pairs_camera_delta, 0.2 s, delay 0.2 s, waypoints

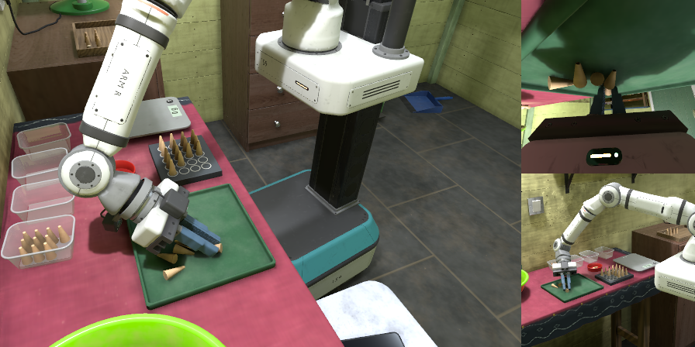R -84 118 625, 74 56 37, 7 -62 78, 12. Base. Camera 506, 4 -78 -62

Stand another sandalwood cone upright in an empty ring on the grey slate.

position x=+0 y=-25 z=-6 rotation rx=-2.2 ry=+4.3 rz=+7.2 grip=-3 | base forward=+0 left=+0 turn_left=+0.0
